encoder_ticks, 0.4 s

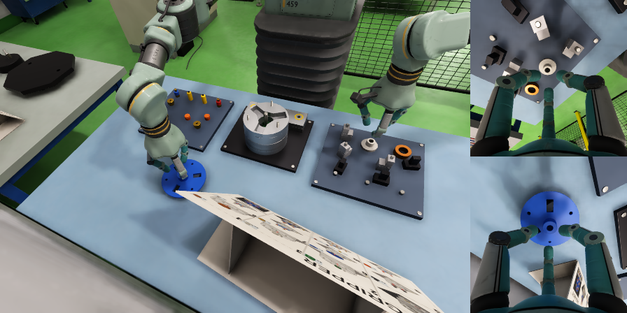R joints 88 10 -95 33 -119 103 51, 677 -175 62, 0 0 -100, -49 87 0, 39, tips 0 -28 147, 24 14 147, -24 14 147. L joints 96 60 -99 127 -122 102 -81, 390 279 87, 0 -1 -100, -42 -91 1, 30, tips 0 23 146, 20 -12 146, -20 -11 146. Torso joints 372. Base. Camera 937 171 590, -52 -32 -79, -41 91 -10
3052,2167,967,2421,696,3223,2624,39,0,-28,147,24,14,147,-24,14,147,3137,2736,921,3493,658,3209,1131,30,0,23,146,20,-12,146,-20,-11,146,372,0,0,2048

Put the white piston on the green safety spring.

3052,2167,967,2420,696,3223,2623,40,0,-28,147,24,14,147,-24,14,147,3134,2749,915,3495,652,3206,1122,30,0,22,146,19,-12,146,-20,-11,146,372,0,0,2048
